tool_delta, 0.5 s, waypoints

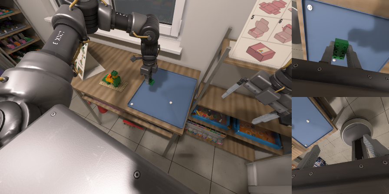R 325 339 218, -21 98 6, 64 18 -75, 110. L 17 483 500, 1 100 0, 45 -1 89, 30. Camera 625, 0 79 61, 100 0 0

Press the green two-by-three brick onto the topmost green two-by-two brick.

L705486459501500497470
